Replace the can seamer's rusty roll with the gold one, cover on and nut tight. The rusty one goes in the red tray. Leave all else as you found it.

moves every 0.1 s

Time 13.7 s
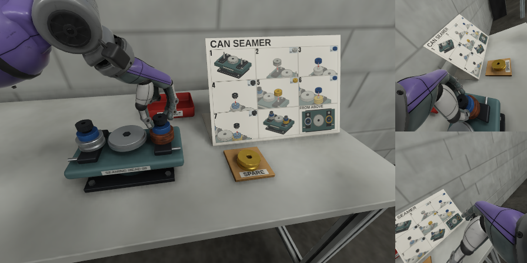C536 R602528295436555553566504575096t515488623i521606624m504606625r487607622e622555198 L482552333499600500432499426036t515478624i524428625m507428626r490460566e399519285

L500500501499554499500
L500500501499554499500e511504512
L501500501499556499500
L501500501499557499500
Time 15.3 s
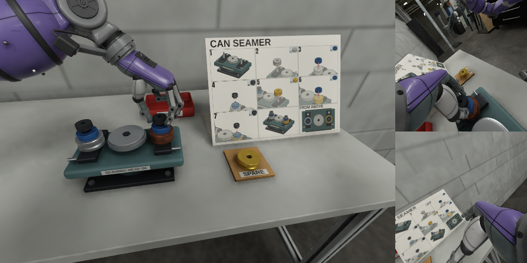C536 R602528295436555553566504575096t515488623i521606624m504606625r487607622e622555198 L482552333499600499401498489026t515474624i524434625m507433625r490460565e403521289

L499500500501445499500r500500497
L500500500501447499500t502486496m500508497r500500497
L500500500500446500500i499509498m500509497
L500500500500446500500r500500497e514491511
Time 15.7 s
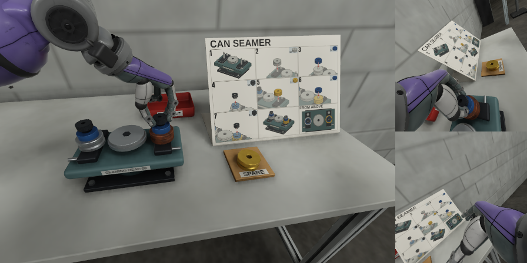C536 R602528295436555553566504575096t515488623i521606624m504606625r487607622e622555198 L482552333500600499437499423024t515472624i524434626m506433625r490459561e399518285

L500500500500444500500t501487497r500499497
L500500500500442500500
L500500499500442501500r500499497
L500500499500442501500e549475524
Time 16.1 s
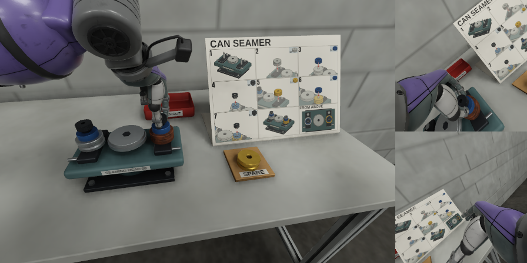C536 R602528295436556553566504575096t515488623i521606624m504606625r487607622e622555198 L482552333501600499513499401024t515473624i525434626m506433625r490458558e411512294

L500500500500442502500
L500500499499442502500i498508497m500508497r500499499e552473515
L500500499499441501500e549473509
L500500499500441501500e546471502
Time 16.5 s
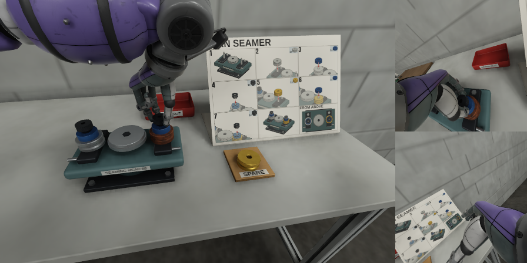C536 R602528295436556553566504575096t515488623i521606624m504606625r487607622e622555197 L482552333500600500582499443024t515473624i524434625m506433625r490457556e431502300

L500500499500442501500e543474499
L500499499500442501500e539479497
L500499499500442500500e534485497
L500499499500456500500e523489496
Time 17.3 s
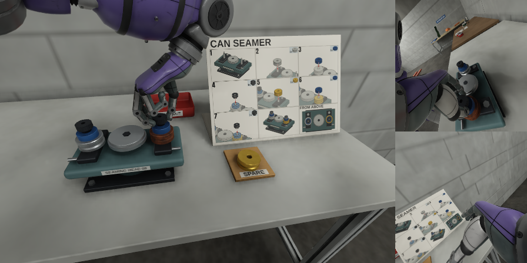C536 R602528295436556553566504575096t515488623i521606624m504606625r487607622e622555197 L482552333500600500591500542024t516473624i524435625m506434625r490457556e450492299

L501499499500521500500t500497500i500502500m500501500
L500500499500537500500t500501500i500499500m500499500
L500500499499550499500t499501500i500499500e479489490
L500500499499558500500t499502500i500498500m500498500e469495491
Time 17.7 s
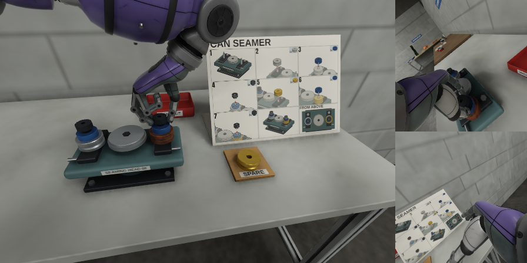C536 R602528295436555553566504575096t515488623i521606624m504606625r487607622e622555198 L482552333500600500600500495028t517475625i524433625m506432625r490457556e445489296

L500500499500558500500t499502500i500498500m500497500e459508495
L500500500500559499500t499504500i500497500m500496500e450522498
L500500500500557499500t500503500e447532498
L500500500500558499500e445543497
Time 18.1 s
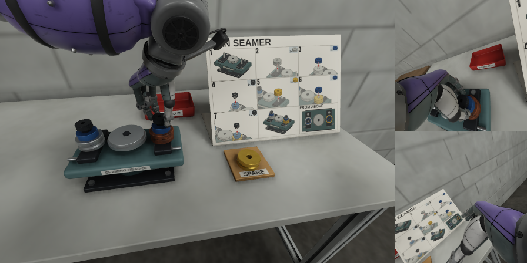C536 R602528295436555553566504575096t515488623i521606624m504606625r487607622e622555198 L482551333500600499563500423034t516478625i524429626m506429625r490457556e426496295

L500501500500559499500r500502504e445548492
L499501500500558500500t499500500r500501505
L498500500500557500500i499499500r500500506
L499500500499556499500r500501506
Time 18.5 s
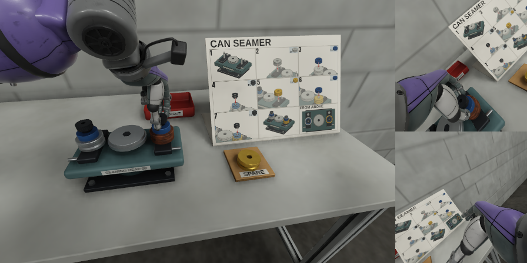C536 R602528295436555553566504575096t515488623i521606624m504606625r487607622e622555198 L482552333499600500484500401035t515479625i524429626m506428626r490458561e406512289

L499500501499555499500
L500501501499554499500r500501503
L500501501499553499500
L500501501499554499500r500500501
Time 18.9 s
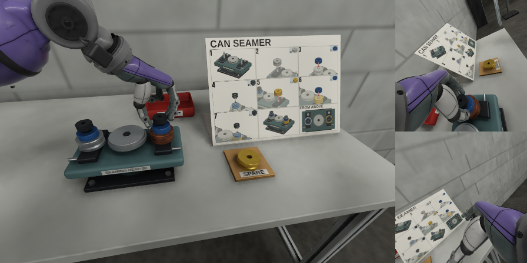C536 R602528295436555553566504575096t515488623i521606624m504606625r487607622e622555198 L482552333498600500425499434036t515479625i523428626m506428626r490460565e399520285

L500500501498554499500e511504512
L501500501498555499500
L501500501499557499500
L501500500499545499500
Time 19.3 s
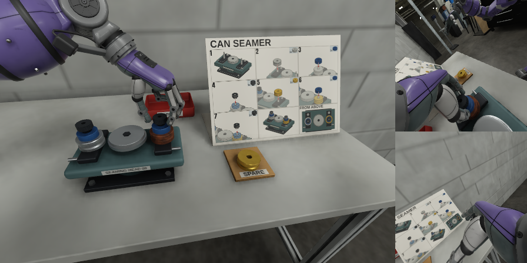C536 R602528295436556553566504575096t515488623i521606624m504606625r487607622e622555198 L482552333499600500401499516036t515479625i523428626m506428626r490460566e407522293

L501500500499522499500
L501500500500505500500
hold
Lt500498500i500501500m500501500
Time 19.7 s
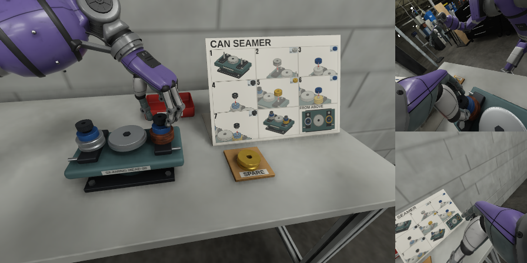C536 R602528295436556553566504575096t515488623i521606624m504606625r487607622e622555198 L482552333500600500406500535036t515479625i523428626m506428626r490460566e411522296

L500500500500499501500t500494500i500506500m500505500
L500500500500497500500
L500500500500492500500t500494500i500506500m500506500
L500500500500487500500t500499500i500506500m500506500e490498492
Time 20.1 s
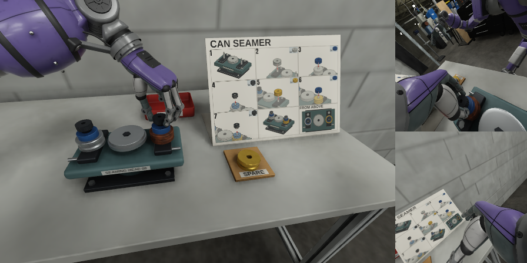C536 R602528295436556553566504575096t515488623i521606624m504606625r487607622e622555198 L482552333500600500405500530027t515475625i524433626m506433626r490460566e409522295

L499500500500474500500t500497499i500502499m500501499
L499500500500457501500t501491498i499504499m500503498r500500499
L499501499500446500500t502484496i499506498m500505497r500500497e475494476
L500500499501445500500t503483495i499509497m499508497
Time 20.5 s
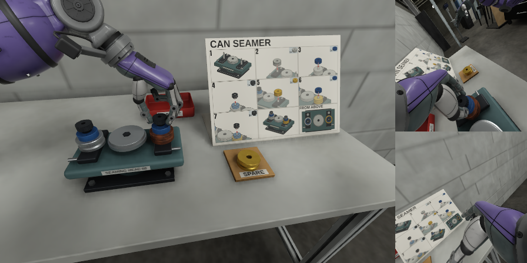C536 R602529295436555553566504575096t515488623i521606624m504606625r487607622e622555198 L482552333499600500403499477025t514473624i524433626m507433625r490460565e401521288

L500500499501447499500r500500497
L500500500501446499500i498510497m499509497r500500497
L500500500500447500500m500509497
L501499500500443500500t503485496r500500497
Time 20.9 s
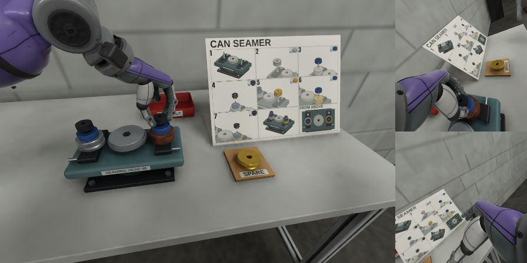C536 R602528295436556553566504575096t515488623i521606624m504606625r487607622e622555198 L482552333500600499445499416024t515472624i524433625m506433625r490460561e400518286

L501499500501442500500
L500499500501442501500r500499497
L501500500500442501500e546479526
L501499500500441501500e550477523
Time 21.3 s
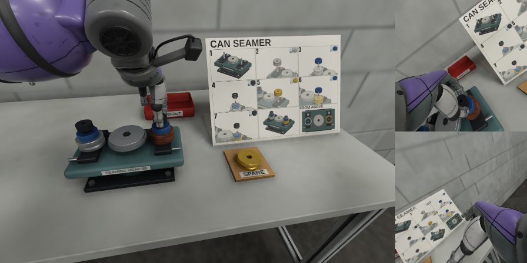C536 R602528295436556553566504575096t515488623i521606624m504606625r487607622e622555198 L482552333501600499525499403024t515473624i524433625m506434625r490459558e414510295

L501499500500441501500r500499498e551477518
L500499500500440502500e551474512
L500499500500441502500e547472505
L500499500501442502500e545472500
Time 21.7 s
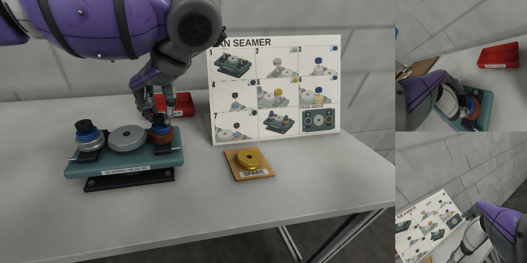C536 R602528295436556553566504575096t515488623i521606624m504606625r487607622e622555198 L482552333500600499589499455024t515473624i524434625m506434625r490458556e434500300

L500499500501443501500e541477498
L500499500500441501500e537483497
L500499500500449500500e529488497
L500498500500470500500
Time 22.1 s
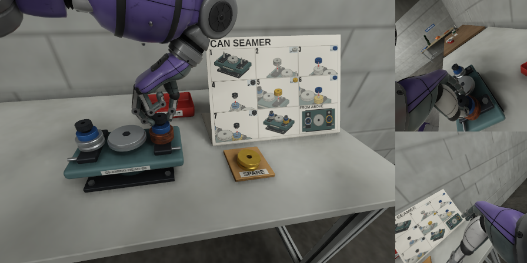C536 R602528295436556553566504575096t515488623i521606624m504606625r487607622e622555198 L482551333500600499594500533024t516473624i524434625m506434625r490458556e449492299

hold
hold
hold
L500499499500509501500t501489498i499506499m500505499r500499500
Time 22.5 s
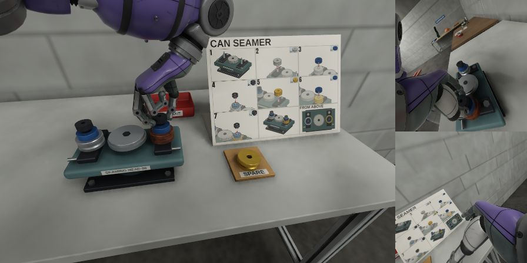C536 R602528295436556553566504575096t515488623i521606624m504606625r487607622e622555198 L482551333500600500591500541024t515473624i524434625m506434625r490458556e450492299

L500499499500520500500t500498500i500501500m500501500r500499500
L500499500500536500500t499501500i500499500m500499500r500501500e488491493
L500500500500550500500t499501500i500499500m500498500r500501500
L500500499500557500500t499502500i500498500m500498500
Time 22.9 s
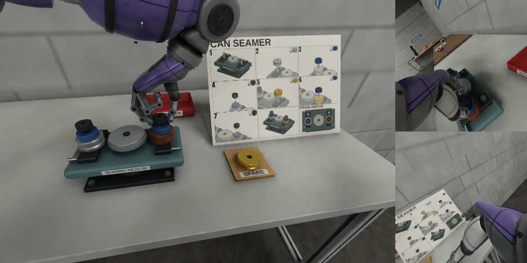C536 R602528295436555553566504575096t515488623i521606624m504606625r487607622e622555198 L482551333499600500600501494028t516475625i524432626m506432626r490458556e445489297

L500500499499557499500t499502500i500497500m500498500e458508495
L500500500499558499500t499504499i500496499m500497499e450521498
L500501500500557500500e447532499
L500500500500558500500t500502500i500499500m500498500r500500502e446539496
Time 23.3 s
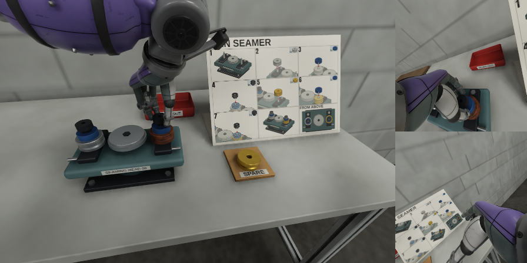C536 R602528295436555553566504575096t515488623i521606624m504606625r487607622e622555198 L483551333500600499563500422035t515478624i524428625m506429625r490458556e426496295

L500500499500558499500r500501505e447547492
L498501500500558499500r500501507
L498501500500557500500r500502506
L499500500499558500500r500501505
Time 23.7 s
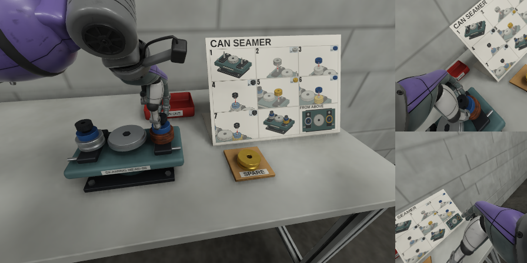C536 R602528295436555553566504575096t515488623i521606624m504606625r487607622e622555198 L482551333499600500485500401036t515479625i524428625m506428625r490460563e406512289

L500501501499558499500
L499501501499556498500
L499500501499556499500
L500500501499555499500r500500501
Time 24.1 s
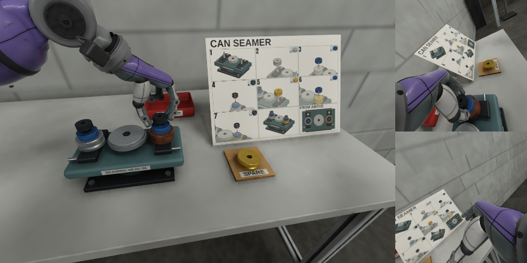C536 R602528295436555553566504575096t515488623i521606624m504606625r487607622e622555198 L482551333498600501418499443036t515479625i524428625m506428625r490460565e399520285

L501501501498556499500e515505516
L501501501498557499500
L501500501499556499500
L502500500499541499500e527500521
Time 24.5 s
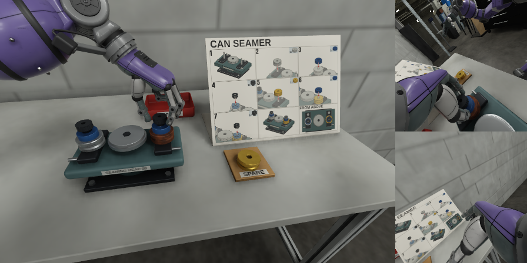C536 R602528295436556553566504575096t515488623i521606624m504606625r487607622e622555198 L482552333500600500402500520036t515479625i524428625m506428625r490460566e407522293

L502500500499518500500
hold
hold
L500500500500498500500t500498500i500502500m500502500
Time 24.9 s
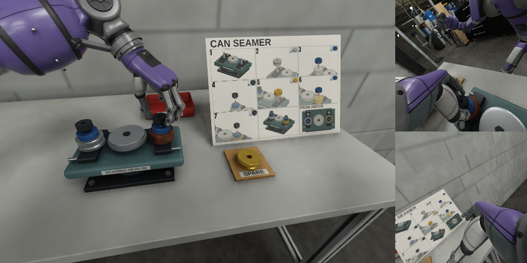C536 R602528295436556553566504575096t515488623i521606624m504606625r487607622e622555198 L482551333500600500406500535036t515479625i524428625m506428625r490460566e411522296

L500500500500495500500t500494500i500505500m500505500
L500500500500490500500i500505500m500505500
L500500500500483500500t500495500i500505500m500505500
L499500500500467501500t500500499m500505500
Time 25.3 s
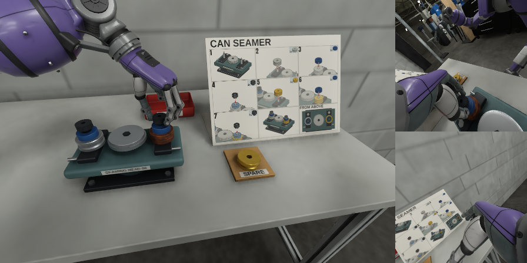C536 R602528295436556553566504575096t515488623i521606624m504606625r487607622e622555198 L482551333500600500403500526028t515475625i524432626m506432626r490460566e408522294

L499500500500452501500t501495499m500502499e474496477
L499500499501444500500t502489498i499505499m500504498r500499498
L499500499501444499500t502483496i499508498m500507497r500500497
L500500499501445499500i498509497m500509497
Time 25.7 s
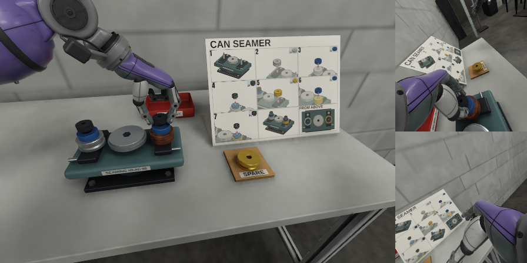C536 R602529295436555553566504575096t515488623i521606624m504606625r487607622e622555198 L482552333499600500413499451025t514473624i524433626m506432626r490460565e399520285

L500500500500446500500r500500497e502487499
L500500500500446500500t503486496r500500497
L500500500501443501500
L500500500501441501500r500500497
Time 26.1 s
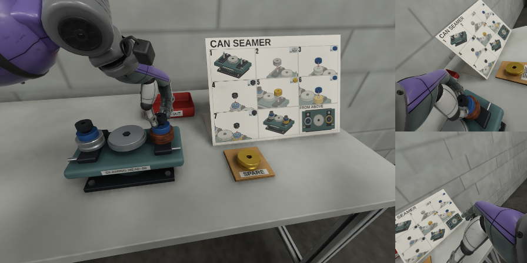C536 R602528295436556553566504575096t515488623i521606624m504606625r487607622e622555198 L482551333500600499474499404025t515473624i524433625m506433626r490460561e403514288

L501500500500441501500
L501500500500441501500
L500500500500442501500r500499497e550482522
L500500500500443502500e549475514
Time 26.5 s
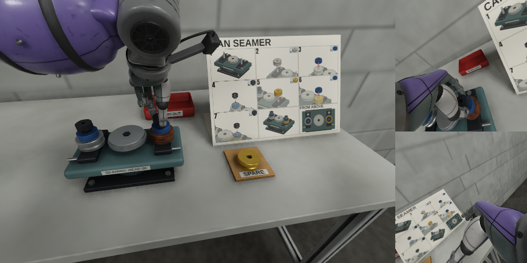C536 R602528295436556553566504575096t515488623i521606624m504606625r487607622e622555198 L482551333501600499554499416025t515473624i523433625m506434625r490459558e421507298

L500499500500441502500e550471508
L500499500500441502500r500499499e548470502
L500499500501442501500e543473498
L500499500501443501500e538480497
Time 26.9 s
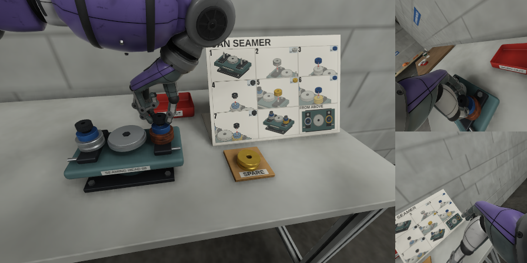C536 R602528295436556553566504575096t515488623i521606624m504606625r487607622e622555198 L482551333500600499599500484025t515473624i523433625m506434625r490458556e440496300

L500499500500442501500e534486497
L500499500500459500500e522492498
L500499500501482500500
Li499508498m499507497r500499499
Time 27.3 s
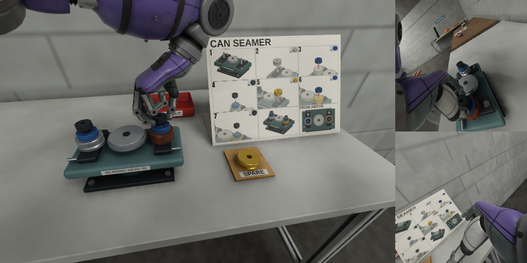C536 R602528295436556553566504575096t515488623i521606624m504606625r487607622e622555198 L482551333500600500591500541025t515473624i523433625m506434625r490458556e450492299

L500499500500500500500t501490498i500506499m500505498
Lt502488497
Lt501489498m500505498
L500499500500507500500t501495499i499503499m500503499
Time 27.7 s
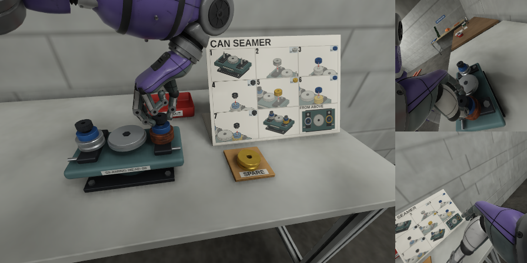C536 R602528295436556553566504575096t515488623i521606624m504606625r487607622e622555198 L482551333500600500591500541025t515473624i524433626m506434625r490457555e450492299

L500499500500516500500t499500500i499500500m499500500
L500500500500530500500t500501500i499499500m500499500
L500500500500546500500t499502500i500498500m500498500e482490491
L500500499499556500500t500502500i500497500m500497500
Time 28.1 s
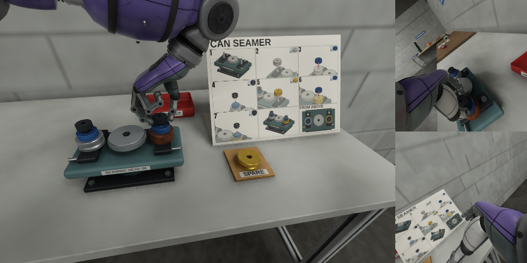C536 R602528295436555553566504575096t515488623i521606624m504606625r487607622e622555198 L482551333500600500600500501028t515475624i524432626m506432626r490457555e445489297

L500500499499558500500t500504500i500496500m500497500e461504494
L499500499500558500500t500503500m500496500r500501501e452518498
L499501500500557499500t500502500r500501505e448528498
L500500500500558499500m500499500r500502508e444538496
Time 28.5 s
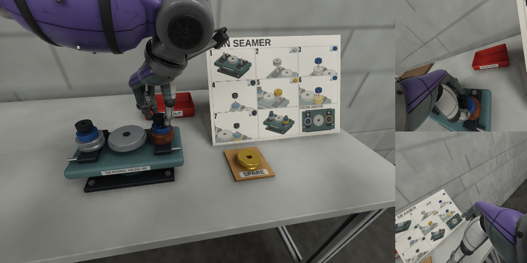C536 R602528295436555553566504575096t515488623i521606624m504606625r487607622e622555198 L482551333499600500575500434035t515478624i524428626m506428626r490458556e427495295

L500500500500558499500r500502508e447547494
L499501500500558500500r500501505e450548489
L498501500500556500500r500500503
L499501500499557500500r500500502
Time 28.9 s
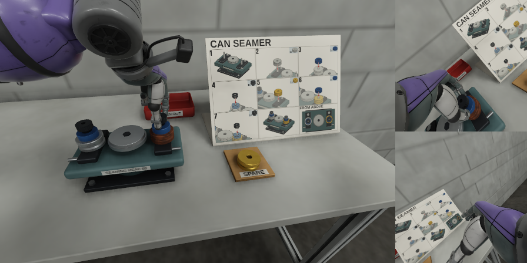C536 R602528295436555553566504575096t515488623i521606624m504606625r487607622e622555198 L482551333499600500491500400036t515479624i524428626m506428626r490460565e407512291

L499500500499558499500
L499500501499556499500
L500501502499557499500e491512494
L500501501498555499500
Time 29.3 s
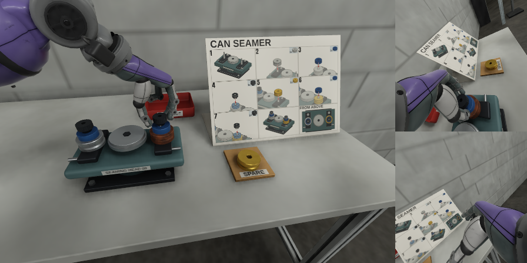C536 R602528295436556553566504575096t515488623i521606624m504606625r487607622e622555198 L482551333498600501421499439036t515479624i524428626m506428626r490460566e399520285

L500500501498555499500
L501500501498556499500e522502521
L501501501499558499500
L502500501499546499500
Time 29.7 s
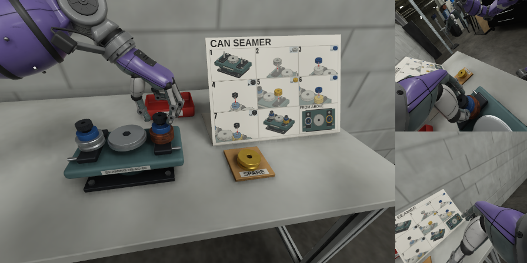C536 R602528295436556553566504575096t515488623i521606624m504606625r487607622e622555198 L482551333499600500401499515036t515479624i524428626m506428626r490460566e406521292

L502500500499524499500
hold
hold
hold
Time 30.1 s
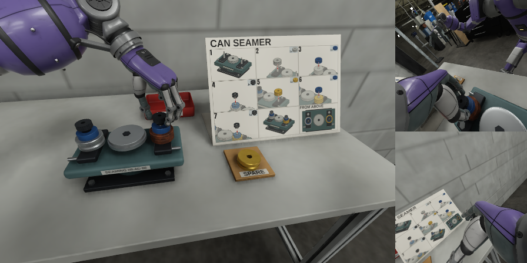C536 R602528295436556553566504575096t515488623i521606624m504606625r487607622e623555198 L482551333500600500406500535036t515479624i524428626m506428626r490460566e411522296

L500500500500498501500t500494500i500506500m501506500
L500500500500495501500t500490500
L500500500500490500500t500495500i500506500m500506500
L500500500500483500500t500500499i500504500m500502500
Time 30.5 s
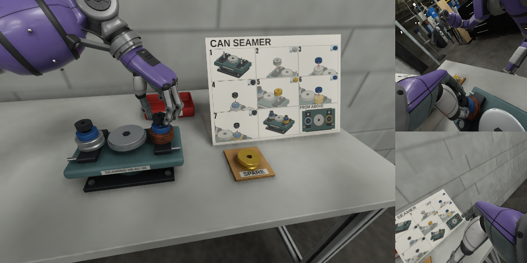C536 R602528295436556553566504575096t515488623i521606624m504606625r487607622e622555198 L482551333499600500404500529027t515474625i524433626m507432626r490460566e409522295

L499500500500467500500t501494498i500504499m500504498r500500499e478498482
L499501500500452500500t502488497i499506498m500506497r500500497
L499500500501444500500t502487497
L499500499501444500500t502486497i498507498m499507498r500500497e484492482
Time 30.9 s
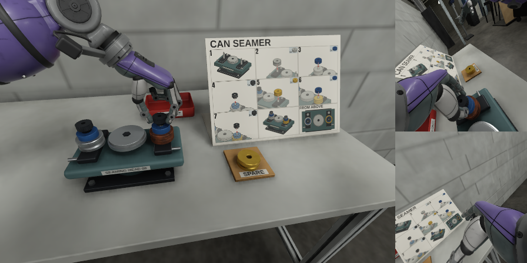C536 R602528295436555553566504575096t515488623i521606624m504606625r487607622e622555198 L482551333499600500405499469025t515473624i524433626m507433625r490460564e401521287

L500500499501444500500t502485496i498509497m499508497r500500497
L500500500501445500500t502486496
L500500500501444500500m500509497r500500497
L500499500501442500500i499509498r500499497e524480517
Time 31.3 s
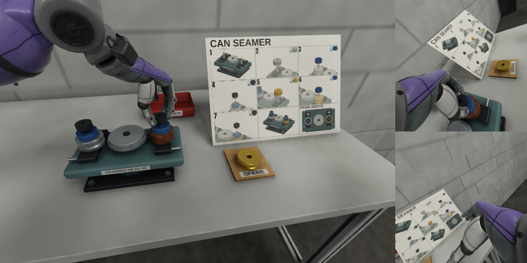C536 R602528295436556553566504575096t515488623i521606624m504606625r487607622e622555198 L482551333499600499455499411024t515472624i524433625m506433625r490460560e401516286

L500499500501441500500
L500499500500441500500m500508497r500499497e543475524
L500499500500440501500
L500499500500441501500e551482522
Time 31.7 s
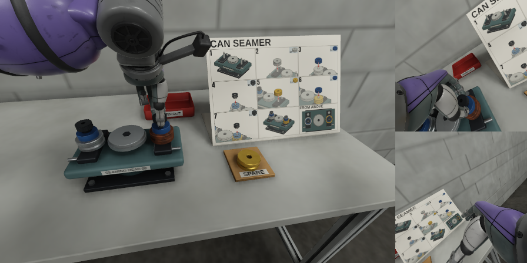C536 R602528295436556553566504575096t515488623i521606624m504606625r487607622e622555198 L482551333500600499538499407024t516473624i524433625m506433625r490458557e417507296

L500500500500442501500r500499499e550481516
L500499500501442501500e548473507
L500499500501442501500e546471501
L500499500501442501500e542475498
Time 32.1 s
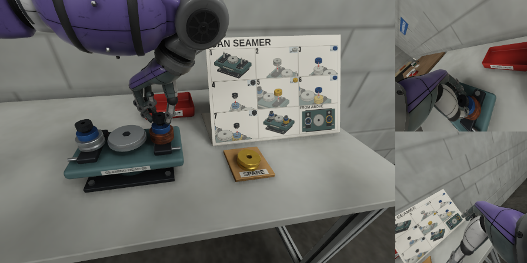C536 R602528295436556553566504575096t515488623i521606624m504606625r487607622e622555198 L482551333500600500594500466024t516473624i524434625m506434625r490457556e436497300

L500499500500442501500e538481497
L499499500500444500500e532486497
L500498500500462500500
L500498500500484500500
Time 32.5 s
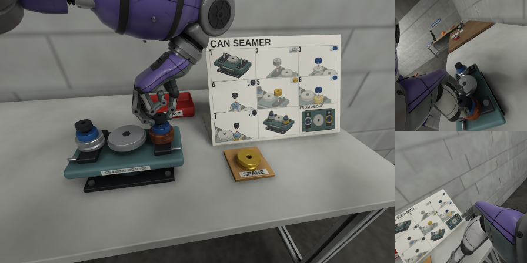C536 R602528295436556553566504575096t515488623i521606624m504606625r487607622e622555198 L482551333500600500592501538024t515473624i524434625m506434625r490457556e449492299

hold
hold
L500499499500509500500t501487497i499507498m500506498
L500499499500520500500t500495499i499503499m500502499e495493495
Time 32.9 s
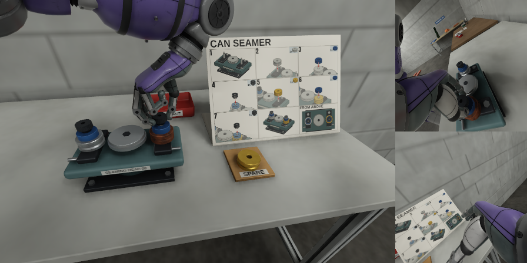C536 R602528295436556553566504575096t515488623i521606624m504606625r487607622e622555198 L482551333500600499593501538024t516473624i524434625m506434625r490457556e449492299

L500499500500536500500t499500500i500499500m500499500
L499499500500550500500t499501500i500499500
L499499499500557500500t499502500i500498500m500498500
L500500499500558500500t500502500i500498500m500498500e460504493
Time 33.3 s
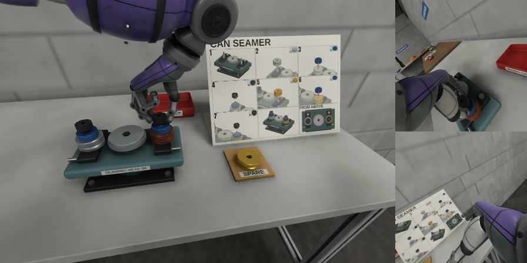C536 R602528295436555553566504575096t515488623i521606624m504606625r487607622e622555198 L482551333500600500597500475029t515476624i524432626m506432625r490457556e441489296

L500500499500559500500t500503500i500497500m500496500e452517496
L500501500499559500500t500502500i500497500r500500501e446533499
L500501500499557499500i500497500r500501505e446542497
L499501500499557499500m500499500e446547492
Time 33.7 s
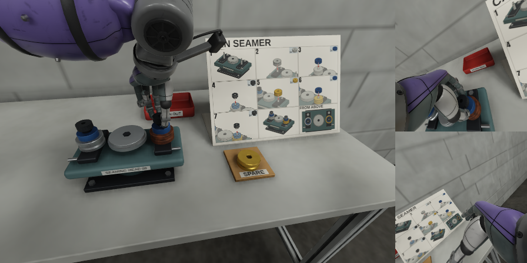C536 R602528295436555553566504575096t515488623i521606624m504606625r487607622e622555198 L482551333499600499546500411034t515478624i524429626m506429625r490458557e420500295

L499500500500558499500r500501505e450546486
L498500500500557500500r500501505
L499501500500558500500r500501505
L500501500499557499500
